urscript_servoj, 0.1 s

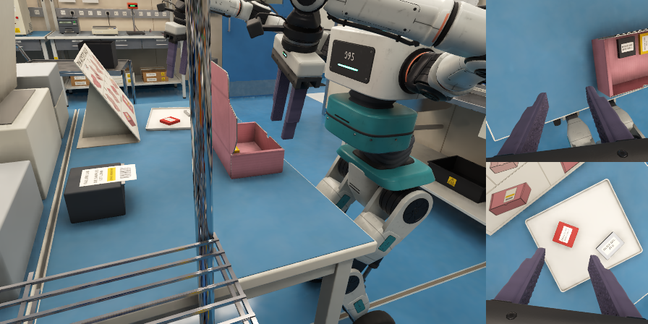R joints 114 36 -103 61 -85 95 -114, 610 -346 197, 17 -14 -98, -69 -72 -2, 64. L joints 122 54 -104 91 -59 93 -143, 465 252 202, -1 -26 -97, -3 -97 26, 56. Torso joints 307. Base. Camera 746 837 431, -28 -85 -45, -95 30 3
servoj([1.9963, 0.6354, -1.7941, 1.0577, -1.4879, 1.6629, -1.9952]) # right
rq_move(128) # right
servoj([2.1246, 0.9356, -1.8068, 1.5832, -1.0284, 1.6259, -2.4967]) # left
rq_move(143) # left
set_torso([0.307])
set_base([0.000, 0.000, 0.0000])

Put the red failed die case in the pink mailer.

servoj([1.8921, 0.5552, -1.8114, 0.8581, -1.5041, 1.6086, -1.9864]) # right
servoj([2.1241, 0.9350, -1.8066, 1.5817, -1.0270, 1.6265, -2.4974]) # left
set_base([0.000, 0.000, 0.0001])
